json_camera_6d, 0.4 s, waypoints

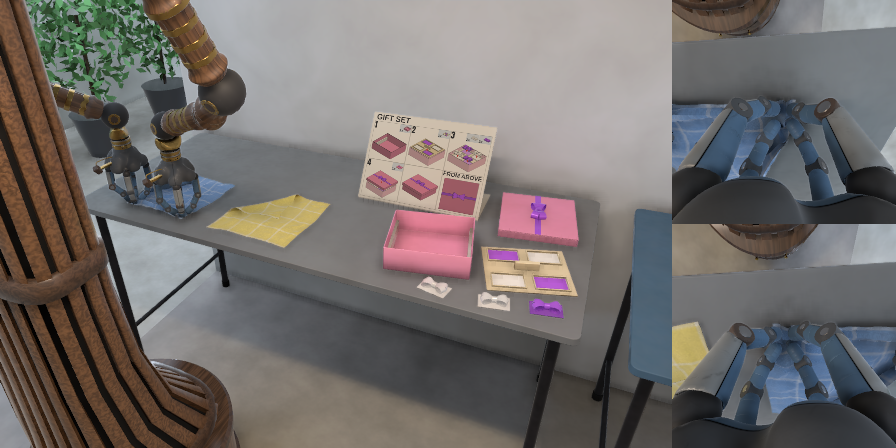R -493 -46 1727, 2 86 52, -27 -49 83, 18, tips 0 -18 179, 20 1 179, 0 20 179, -18 0 179. L -677 -93 1816, 3 86 51, -96 16 -22, 20, tips 0 18 179, 21 0 179, 0 -21 179, -19 1 179. Base. Camera 858, -3 -86 -52
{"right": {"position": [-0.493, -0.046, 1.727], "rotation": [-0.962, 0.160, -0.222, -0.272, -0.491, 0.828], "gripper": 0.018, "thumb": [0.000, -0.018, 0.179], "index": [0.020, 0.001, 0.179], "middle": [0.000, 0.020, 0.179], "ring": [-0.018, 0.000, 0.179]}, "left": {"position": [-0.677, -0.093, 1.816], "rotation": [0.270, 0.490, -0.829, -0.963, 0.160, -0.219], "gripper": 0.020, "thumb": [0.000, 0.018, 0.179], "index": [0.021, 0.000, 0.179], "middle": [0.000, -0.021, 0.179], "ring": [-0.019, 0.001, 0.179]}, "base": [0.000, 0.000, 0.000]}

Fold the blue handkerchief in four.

{"right": {"position": [-0.494, -0.043, 1.729], "rotation": [-0.962, 0.162, -0.220, -0.272, -0.488, 0.829], "gripper": 0.008, "thumb": [0.000, -0.016, 0.179], "index": [0.019, 0.000, 0.178], "middle": [0.000, 0.011, 0.179], "ring": [-0.011, 0.000, 0.179]}, "left": {"position": [-0.676, -0.090, 1.818], "rotation": [0.270, 0.490, -0.829, -0.963, 0.158, -0.221], "gripper": 0.005, "thumb": [0.000, 0.010, 0.179], "index": [0.012, 0.000, 0.178], "middle": [0.000, -0.014, 0.179], "ring": [-0.011, 0.000, 0.179]}, "base": [0.000, 0.000, 0.000]}
